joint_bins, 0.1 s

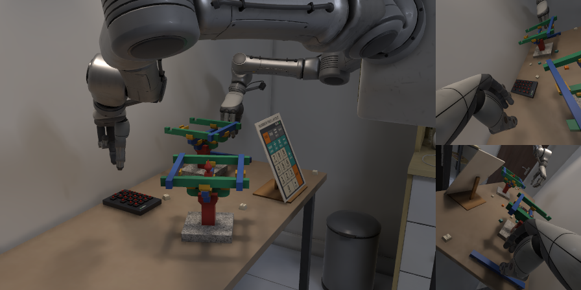R joints 49 43 -38 68 97 -84 -77, 678 -281 887, 0 1 -100, -15 99 1, 30, tips 15 28 134, 25 74 135, 7 74 135, -11 44 71. L joints 50 87 -72 122 64 -32 25, 575 355 979, 0 0 -100, -82 57 0, 25, tips 15 -30 134, 25 -71 135, 7 -71 135, -11 -43 71. Torso joints 792. Base. Camera -129 960 1288, 55 -78 -29, -82 -58 0

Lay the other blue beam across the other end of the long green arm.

127 123 127 120 126 131 121 74 128 128 128 128 128 128 128 128 128 128 128 128 128 128 128 128 128 128 128 63 128 128 128 128 128 128 128 128 128 128 128 128 128 128 128 128
